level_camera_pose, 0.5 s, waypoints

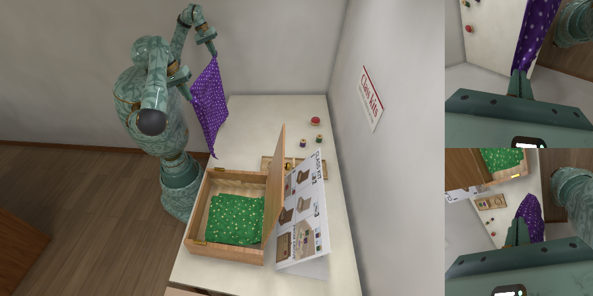R -209 485 803, 29 96 -6, -93 29 21, 2. L -116 488 1225, 29 96 -7, -93 29 20, 2. Base. Camera 959, -10 70 70, 99 14 0
R448621451529596494407529521002 L471622556529596493407529520002 B500500500

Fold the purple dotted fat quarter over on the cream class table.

R466637447529596495406529519000 L490638552528596493407529521001
